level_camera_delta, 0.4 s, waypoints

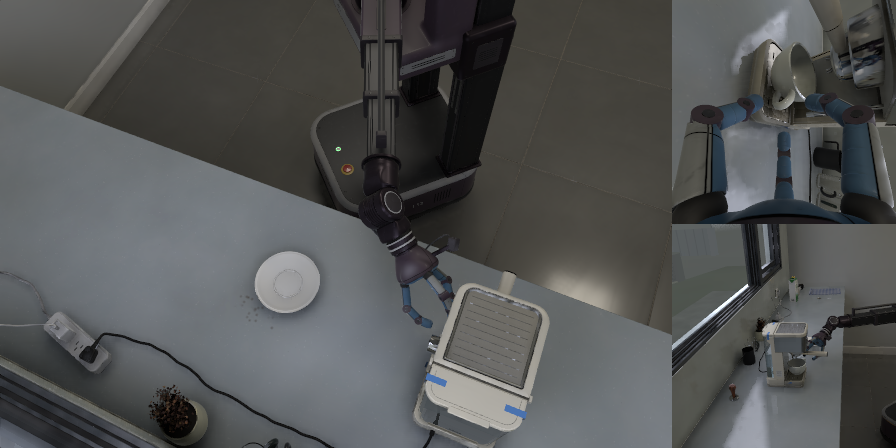R 138 1153 363, 48 45 -75, -57 -49 -66, 55, tips 0 -35 147, 31 18 147, -31 18 147. Camera 1262, -6 89 44, 100 7 0

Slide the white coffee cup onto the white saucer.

R497499495503490495500t500500500i500500500m500500500
